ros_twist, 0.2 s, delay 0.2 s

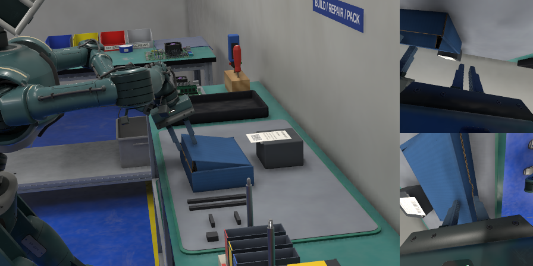R 482 -5 96, 32 1 -95, -95 -4 -32, 33. L 475 160 130, 86 -17 -48, 20 98 1, 12. Base. Camera 347 -1727 684, 10 95 -31, 99 -12 -6

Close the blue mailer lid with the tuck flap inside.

right_twist: {linear: {x: 0.002, y: 0.001, z: -0.017}, angular: {x: -0.02, y: 0.67, z: 0.00}}
right_gripper: {position: 0.033}
left_twist: {linear: {x: 0.000, y: 0.000, z: 0.000}, angular: {x: 0.00, y: 0.00, z: 0.00}}
left_gripper: {position: 0.012}
cmd_vel: {linear: {x: 0.000, y: 0.000}, angular: {z: 0.00}}
